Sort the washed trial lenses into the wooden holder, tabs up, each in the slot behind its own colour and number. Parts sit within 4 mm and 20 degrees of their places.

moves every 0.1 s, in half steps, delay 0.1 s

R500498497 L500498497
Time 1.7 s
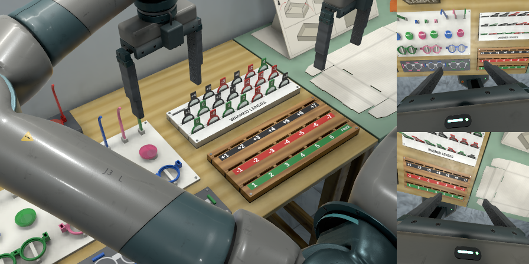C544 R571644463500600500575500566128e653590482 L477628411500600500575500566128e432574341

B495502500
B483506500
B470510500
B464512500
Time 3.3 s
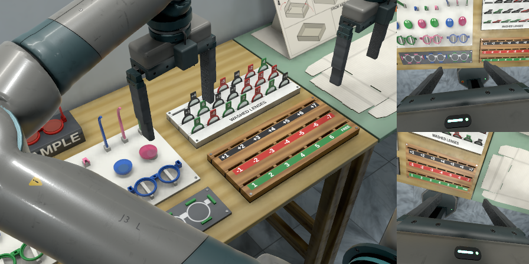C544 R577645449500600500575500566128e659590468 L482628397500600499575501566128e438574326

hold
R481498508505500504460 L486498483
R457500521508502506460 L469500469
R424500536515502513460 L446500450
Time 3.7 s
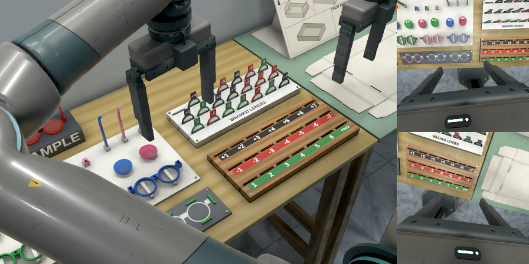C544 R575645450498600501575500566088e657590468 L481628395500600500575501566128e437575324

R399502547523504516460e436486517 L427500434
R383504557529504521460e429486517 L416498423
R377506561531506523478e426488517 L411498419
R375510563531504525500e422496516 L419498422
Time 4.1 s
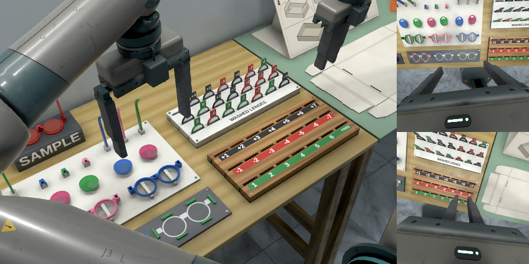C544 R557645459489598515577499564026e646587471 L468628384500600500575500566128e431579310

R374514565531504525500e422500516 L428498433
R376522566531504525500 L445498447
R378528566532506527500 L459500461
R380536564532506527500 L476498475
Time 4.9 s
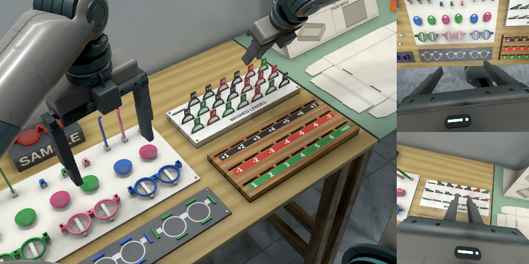C544 R516659481466580549581499559026e621595476 L456628374500600500575500566128e428583297

R428564537531504525500
R449552528526504522500
R466542519520502517500
R481526510
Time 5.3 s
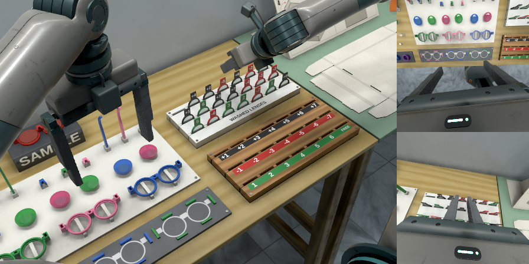C544 R508668486459569560582500557026e613603477 L456628374500600500575500566128e428583297

R492512504506500505500
hold
hold
hold
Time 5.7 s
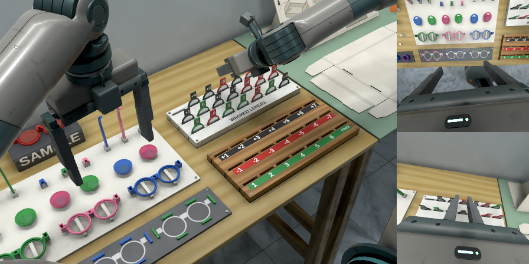C544 R507668486458567561582500557026e612605477 L456628374500600500575500566128e428583297

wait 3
R504496498 L504496498
hold
hold
L503498497
hold
hold
R505498497499504502500
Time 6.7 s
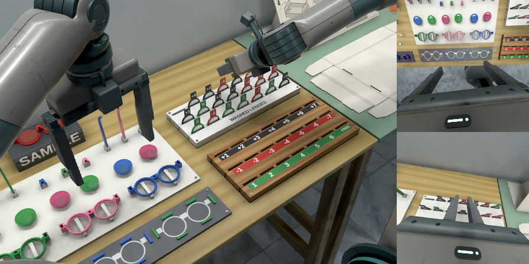C544 R507668486458567561582500557026e612605477 L456628374500600500575500566128e429582297

R508496494496508502500
R512496492490516502500
R513494490485524503500
R515496491479532503500
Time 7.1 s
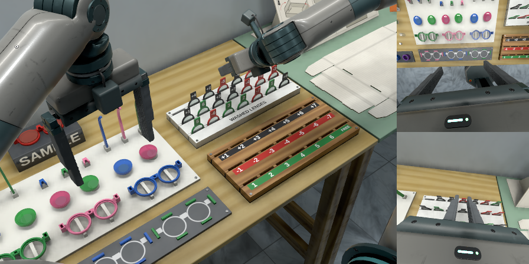C544 R509668485461569561586503551026e611605477 L456628373500600500575500566128e429583297

R516498490476538504500
R517498488476540504500
R519498487476540504500
R519498487475542505500
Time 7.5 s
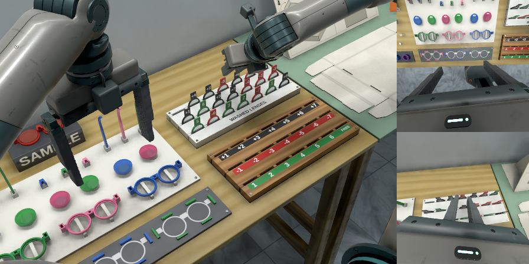C544 R512668484474577558596511527026e607604477 L456628373500600500575500566128e429583297

R519500487473542504500
R516500487473542504500
R516502487473542504500
R517502486475542505500
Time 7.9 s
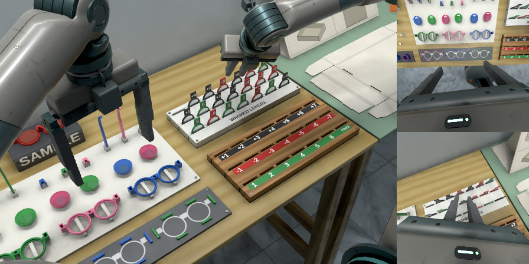C544 R514668482485585550599516501026e604605476 L456628373500600500575500566128e429583297

R517504486475542505500
R516506484475542505500
R516508484475542505500
R513508485473542504500
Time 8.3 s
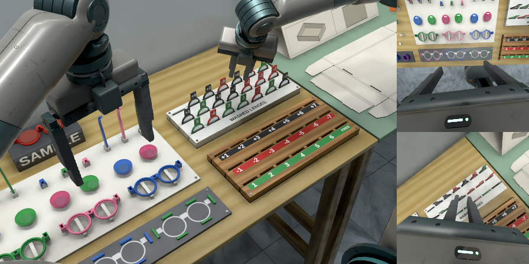C544 R516669480493591542596518478026e602606476 L456628373500600500575500566128e429583297

R511508486473542504500
R511510486473542504500e493510499
R510512488475542505500e497510500
R509512486475540505500
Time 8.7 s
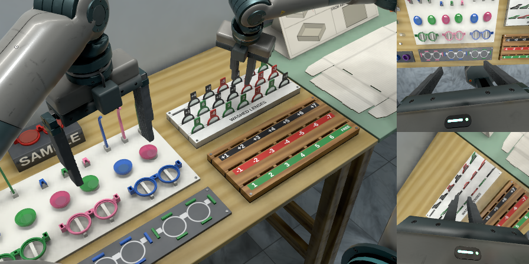C544 R518671477499596528587514454026e602608476 L456628373500600500575500566128e429583296

R507510488475542505500
R506512489475542505500
R506512489475542505500
R503512490475540505500
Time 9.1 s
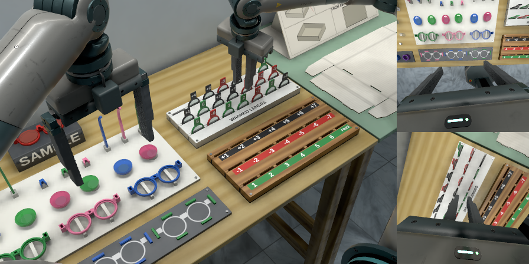C544 R518674475501599512571508430026e602610477 L456628373500600500575500566128e429583296

R503512490478536505500
R504510493481530505500
R502512494485522503500
R503516497490514502500
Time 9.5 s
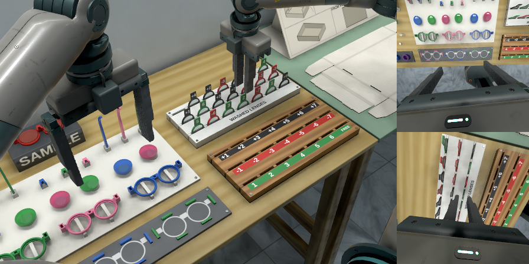C544 R519675475500600502559501420026e604613477 L456628373500600500575500566128e429583296

R501522496
R501528498
R501532498
R503534500
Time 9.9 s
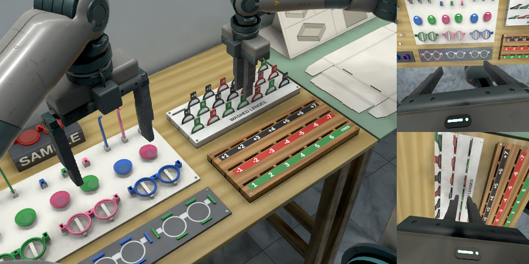C544 R519681474500600500557500418026e604616477 L456628373500600500575500566128e429583296

R503532500
R501522498
hold
hold
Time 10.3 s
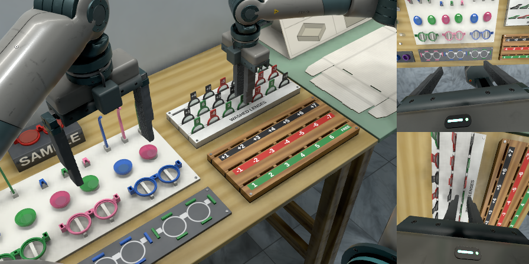C544 R519684474500600500557500418026e604618477 L456628374500600500575500566128e429583296

hold
hold
R503498500500500500474
hold
hold
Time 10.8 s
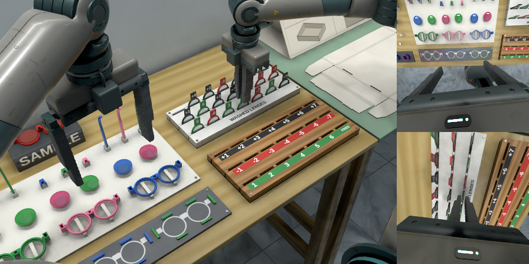C544 R519684474500600500557500418002e604618477 L456628373500600500575500566128e429583296

hold
R501486498
R501464498
R502434491
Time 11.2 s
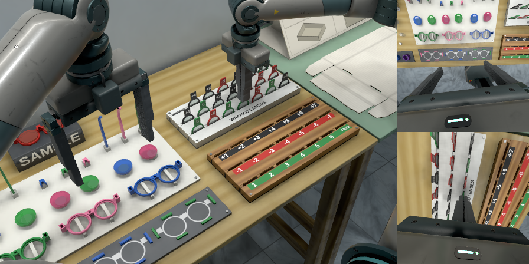C544 R519682474500600500557500418002e604618477 L456628374500600500575500566128e429583296

R505408475
R511406446
R516426412
R520460384e490474497
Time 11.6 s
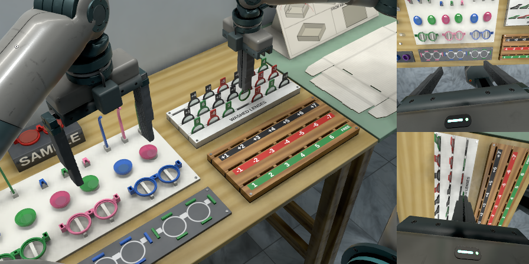C544 R520668465500600501557501418002e604611477 L456628373500600500575500566128e428582296

R523488369
R525506363
R525516360
R526520358
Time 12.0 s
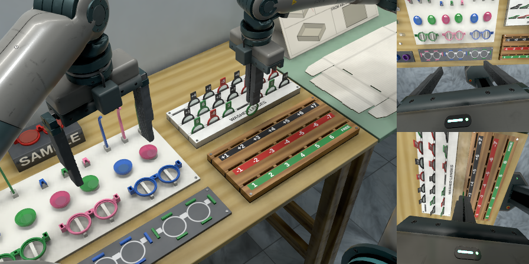C544 R523668446500600501557501418002e602609477 L456628373500600500575500566128e429583297

R526522358
R524526367
R521532380
R515538409
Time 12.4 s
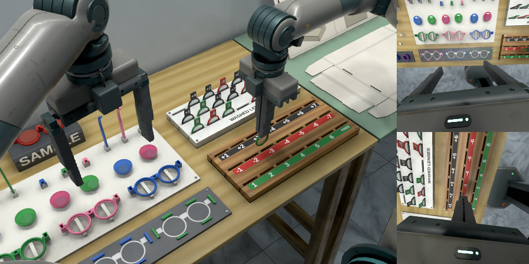C544 R527673422500600501557501418002e594611475 L456628373500600500575500566128e429583297

R512542442e468524492
R506536471e487518494
R505522488e494514498
Re500508500
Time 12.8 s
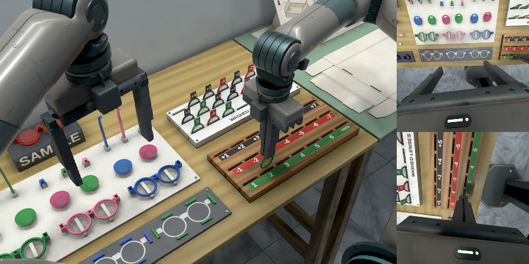C544 R528679417500600500557500418002e590614474 L456629373500600500575500566128e428583297

hold
R503498500
hold
R503500500
R503508500
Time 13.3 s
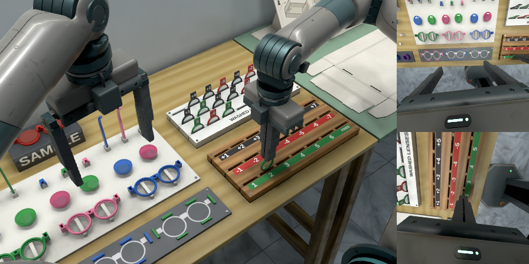C544 R528679417500600500557500418002e590614474 L456628373500600500575500566128e429583297

R503518500
R503528500
R503530500 L503498500
R503524500
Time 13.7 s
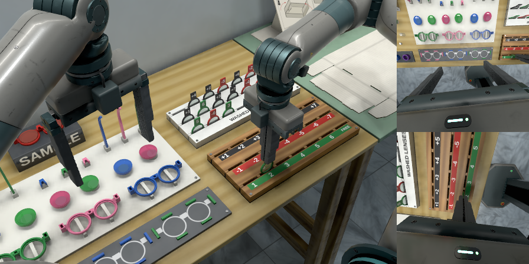C544 R528684417500600500557500418002e590617474 L456628373500600500575500566128e429583297

hold
hold
hold
R503500500500500500524
hold
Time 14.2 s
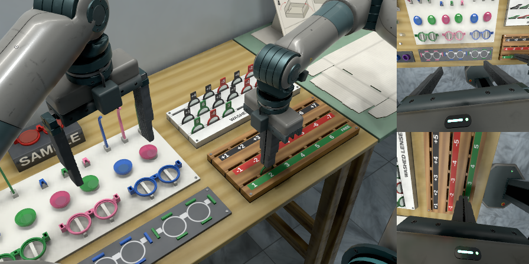C544 R528684417500600500557500418003e591618474 L456628373500600500575500566128e429583297

hold
hold
R501494498
R501476498
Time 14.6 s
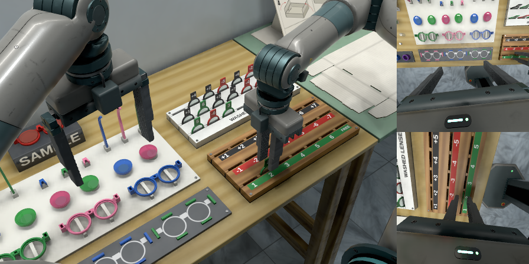C544 R528685417500600500557500418026e591618474 L456628373500600500575500566128e429583297

R497456503
R485436524
R468430549
R449444574
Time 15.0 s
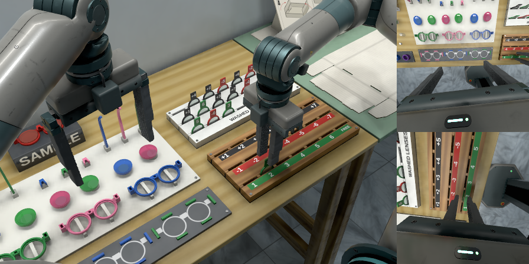C544 R526676420500600500557500418026e591613474 L456628373500600500575500566128e429583297

R435464594
R429480605
R425486609e484490494
R424488611e474490491
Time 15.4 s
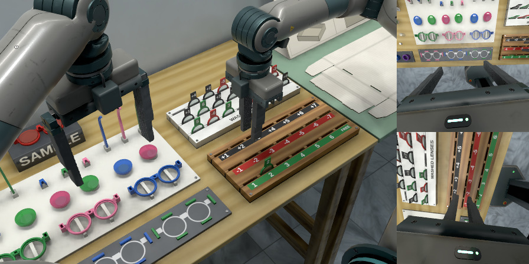C544 R516672434501600499557499418026e590611474 L456628374500600500575500566128e429583297

R424492611
R425502607
R431520599
R449548574
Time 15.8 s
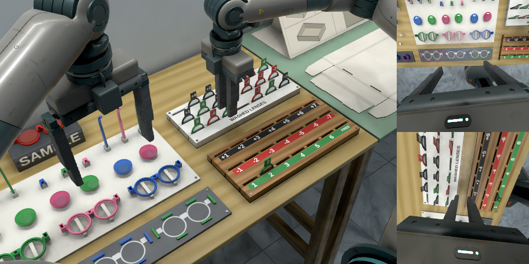C544 R502672454501600499557499418026e585611472 L456628373500600500575500566128e429583297

R470568545
R488570521
R496560507
R500536503
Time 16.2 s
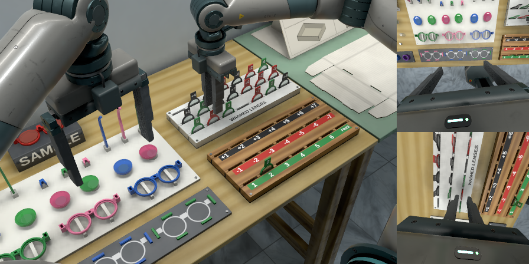C544 R498681460501600499557499418026e582616471 L456628374500600500575500566128e429583297

hold
hold
hold
hold
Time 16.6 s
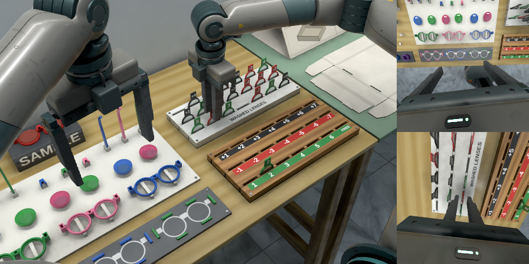C544 R498685460500600500557500418026e583618471 L456628373500600500575500566128e429583297

R501498498500500500474
hold
hold
hold
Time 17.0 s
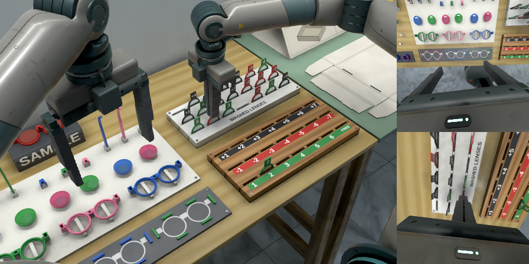C544 R498685460500600500557500418002e582618471 L456628373500600500575500566128e429583297

R503484500
R503462500
R511430499
R525404498
R556404495
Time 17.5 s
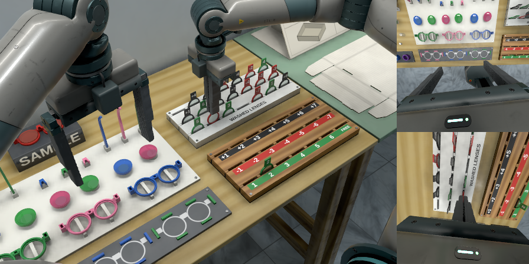C544 R499676460500600500557500418002e584613472 L456628374500600500575500566128e429583297

R595428495
R626462495
R643490494
R648508493
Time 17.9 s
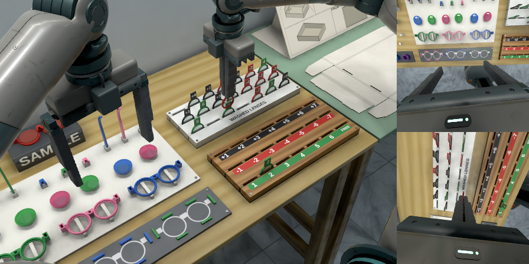C544 R513667459499600501557501418002e600609476 L456628373500600500575500566128e429583297

R650516491
R650520491e634512510
R650520491e641508502
R644524492e639510495
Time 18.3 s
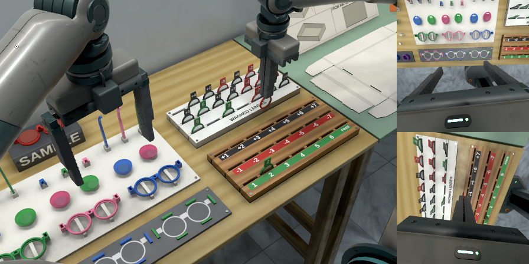C544 R540670458500600500557501418002e623611478 L456628374500600500575500566128e428582297

R636530493e631516489
R610536492e607522487
R576544493
R542548496
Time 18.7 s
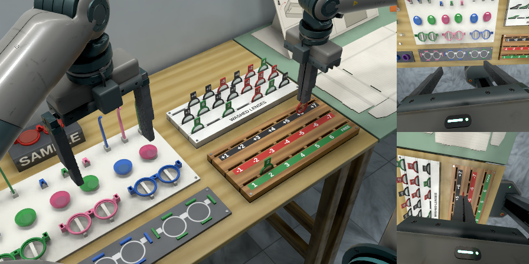C544 R558674457500600500557500418002e642614476 L456628374500600500575500566128e429583297

R518544497
R507538498
R503534497
R501526498
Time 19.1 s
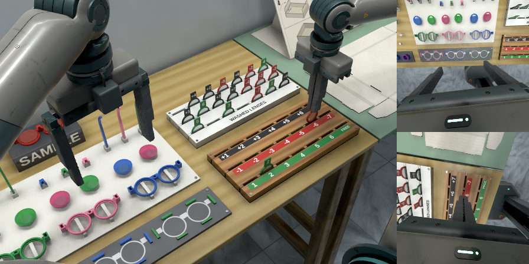C544 R561683457500600500557500418002e644617476 L456628374500600500575500566128e429583297

hold
hold
hold
R501500498502500501524
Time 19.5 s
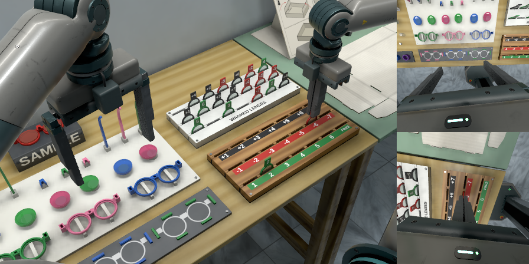C544 R561684457500600500557500418002e644618476 L456628374500600500575500566128e429583297

hold
hold
R501498498500500500500
R501494498
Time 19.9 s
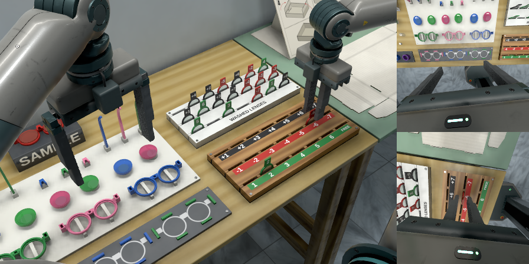C544 R561685457500600500557500418026e645618476 L456628374500600500575500566128e429583297

R500478500
R497458503
R483438520
R468432541
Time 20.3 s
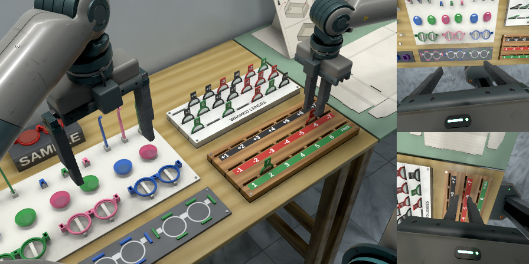C544 R561680458500600500557500418026e644616476 L456628374500600500575500566128e429583297

R451440569
R439458587
R433474597e436486509
R427486601e426488509
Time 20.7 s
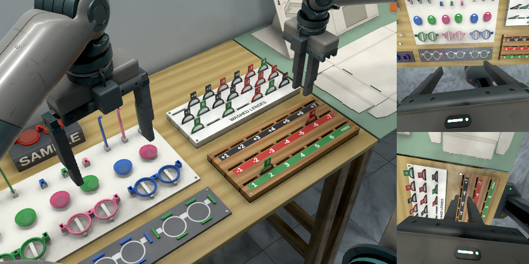C544 R550671473500600499557499418026e636613477 L456628374500600500575500566128e429583297

R428504599
R435522591
R454548568
R473564542
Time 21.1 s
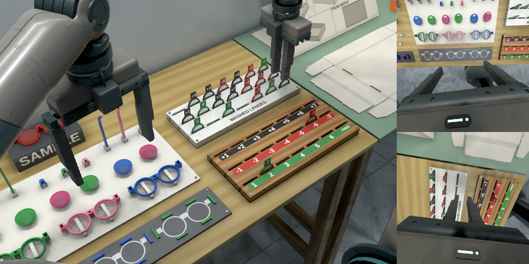C544 R541674486500600499557499418026e626614478 L456628374500600500575500566128e429583297

R489566520
R496554507
R500534500
hold
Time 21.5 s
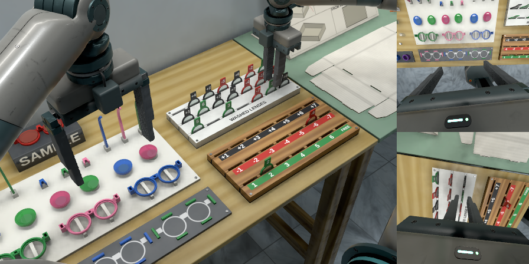C544 R539684488500600500557500418026e624618478 L456628374500600500575500566128e429583297

hold
R501500498
hold
hold
R501498498500500500474
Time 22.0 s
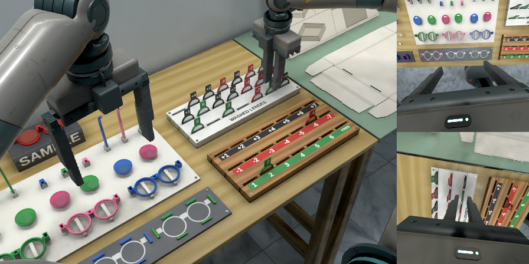C544 R539684488500600500557500418026e624619478 L456628374500600500575500566128e429583297

hold
hold
hold
R501486498
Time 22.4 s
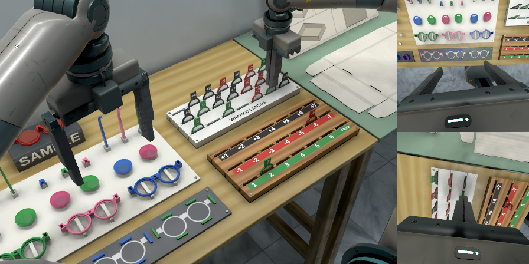C544 R539684488500600500557500418002e624619478 L456628374500600500575500566128e429583297

R501464498
R499436492
R495408478
R488406451
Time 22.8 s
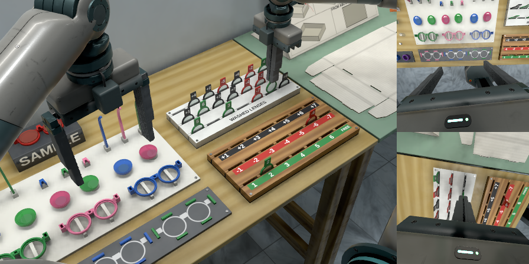C544 R539674487500600500557500418002e624615478 L456628374500600499575500566128e429583297

R478422417
R472452389e464472499
R468480372e454484499
R467498367e447492498
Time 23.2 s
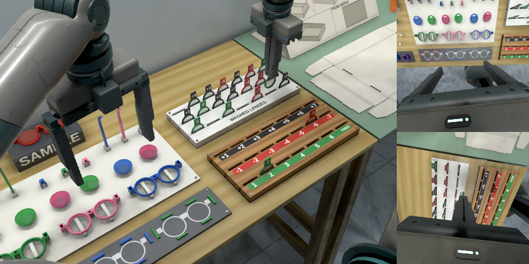C544 R535666472500600501557501418002e619610478 L456628374500600499575500566128e429582297

R467510364e440502497
R466512365e430500494
R466512365
R466512363
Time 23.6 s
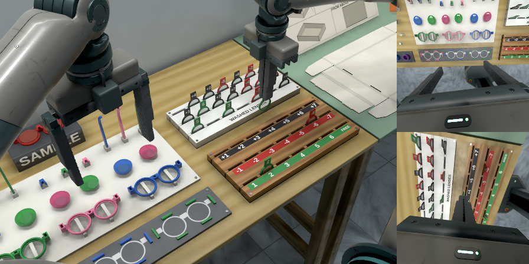C544 R528669448500600501557500418002e609609477 L456628374500600500575500566128e429583297

R466512363
R467512364
R466514365
R469518371
